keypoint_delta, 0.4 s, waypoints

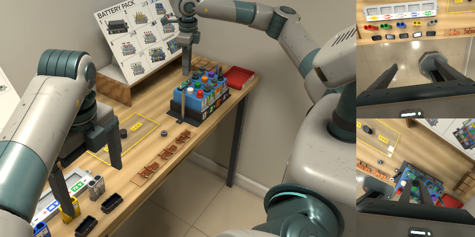R 35 632 1108, 0 100 0, 26 0 97, 23. L -169 511 432, 0 100 0, 53 0 85, 128. Base. Camera 803, 0 62 79, 100 0 0

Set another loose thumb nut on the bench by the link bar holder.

R427495355501500526504500474 L499500500 B500500500
